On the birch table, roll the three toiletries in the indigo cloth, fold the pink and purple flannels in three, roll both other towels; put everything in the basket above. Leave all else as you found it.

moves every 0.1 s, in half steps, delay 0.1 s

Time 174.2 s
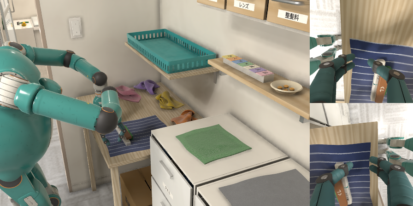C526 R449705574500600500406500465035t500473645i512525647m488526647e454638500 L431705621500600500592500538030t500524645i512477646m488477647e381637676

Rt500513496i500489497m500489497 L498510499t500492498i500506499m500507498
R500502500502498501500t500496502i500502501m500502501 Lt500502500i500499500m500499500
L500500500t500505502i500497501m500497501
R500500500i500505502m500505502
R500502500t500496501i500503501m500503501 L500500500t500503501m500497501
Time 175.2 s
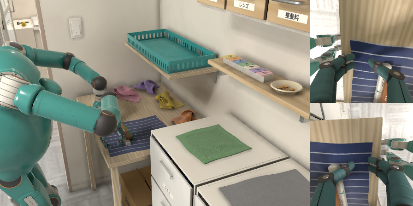C526 R448711574501600500408501462031t500475645i512524646m488524646e453641500 L430711621499600500592501538031t500525646i512476646m488477647e381641675

R500512500 L500512500
R500506500 L502506501
R500504500 L500504500
hold
hold
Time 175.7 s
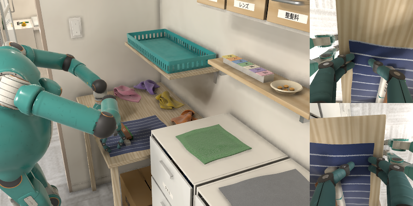C526 R448713574501600500408501462032t500475645i512524646m488524646e453642500 L430713620500600500592500538032t500525645i512476646m488476647e380642675

R500502500t500503499i500498500m500499500 Lt500497499i500502499m500503499
Rt500509498i500494499m500494499 Lt500491497i500507498m500507498
Rt500515495i500489497m500489497 L502502501t500485495i500511497m500512497
Rt500515495i500488497m500488497 Lt500485495i500511497m500511497
Rt500512496i500490497m500490497 L502500501t500489497i500509498m500509498
R502500501t500491504i500505503m500505503 L502500501t500495499
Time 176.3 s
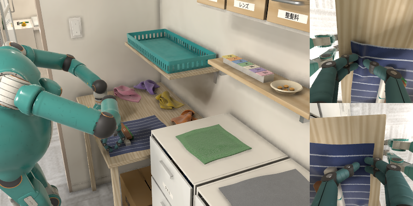C526 R448714574501600500408501462007t500489641i512514644m488514644e453642500 L431714621500600500592500538007t500511641i512486643m488487644e381642675

R503500502t500489505i500506503m500506503 L503500502t500510505i500494503m500493503
R503500502i500507503
R503500502t500499501i500501501m500501501 L503500502t500509504i500495503m500494503
R504502500t500507498i500496499m500496499 L503500502t500504502
R506502501t500513495i500491497m500491497 L505500503t500500501
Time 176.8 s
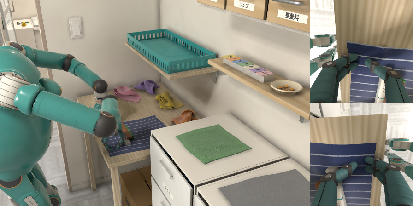C526 R449714574501600500408501462016t500483645i512516646m488516646e453642501 L431713621500600500592500538016t500517645i512484646m488484646e381641675

R506502501t500515494i500489496m500489496 L506502501t500493498i500504499m500505499
R505500503i500491497 L506502501t500487495i500509497m500510497
R505498503t500507498i500494498m500494499 L505502503t500486494i500511496m500512496
R505498503t500489506i500507504m500508504 L503500502t500489496i500510497
R503500502t500494504i500504503m500504503 L504500500i500507498m500506498
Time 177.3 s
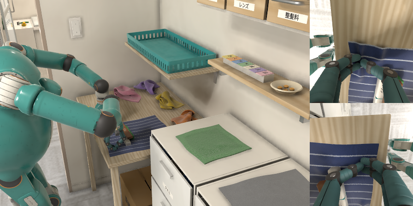C526 R451714575501600500408501462000t500496641i512507643m488507643e453642501 L433714622500600500592500538000t500503640i512493643m488494643e381641674

R503502502t500493505i500504503m500504503 L504500500t500496499m500505499
Rt500500501m500500501 Lt500496499i500504499m500505499
R503500499t500506497i500495498m500495498 L502500501t500495499i500504499m500505499
Rt500503501i500496501m500497501 Lt500495498i500505499m500505498
R502502501m500497501 Lt500494498m500506498
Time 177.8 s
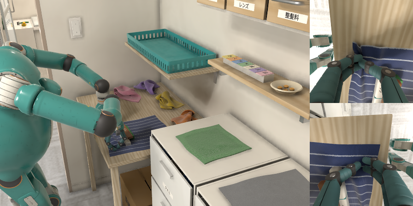C526 R451714575501600500408501462000t500493643i512508645m488508645e453642501 L434714622500600500592500538000t500502641i512495643m488495644e382641674

Li500506498
Rt500503501i500496501m500497501 Lm500507498
Rt500504500i500495500m500496500 Lt500494497i500506498
Rt500504500i500495500m500495500 Lt500493497i500506498m500507497
Rt500504500i500495500m500495500
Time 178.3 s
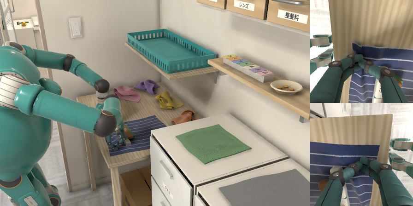C526 R452713575501600500408501462000t500495646i512504647m488505647e453642501 L434714622500600500592500538000t500502641i512496644m488496644e382641674

Rt500503499i500497499m500498499 Li500507497m500507497
Rt500510495i500492496m500493496
Rt500516492i500487494m500488494 Lm500508497
Rt500517491i500486493m500487494 L502500501
hold
Lt500492497
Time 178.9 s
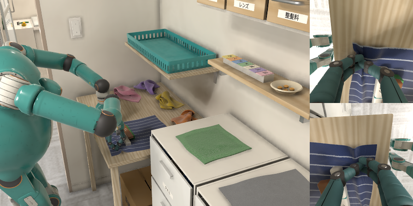C526 R452713575501600500408501462000t500498645i512502647m488503646e453642501 L434713622500600500592500538000t500501642i512497644m488497644e382641674

hold
Li500507498m500507497
Lt500492496i500507497
Li500508497m500508497
hold
R501502498
R501496498 L500496500m500509496
R502490501 L502490501
